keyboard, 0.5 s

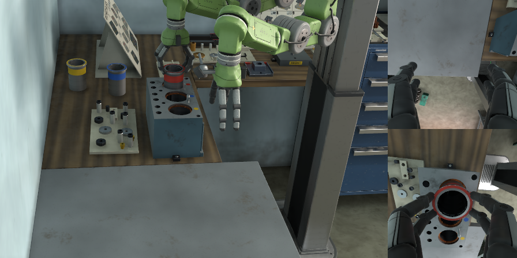R -21 802 1764, 0 100 1, 97 0 26, 64, tips 19 -40 147, 18 40 146, -18 39 146, -18 -38 146. L 124 726 1325, 0 100 0, -15 0 99, 126, tips 18 74 147, 18 -74 147, -18 -74 147, -18 74 147. Base. Camera 1017, 3 51 86, 100 -6 0

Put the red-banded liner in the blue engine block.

R> d1 f45 x15
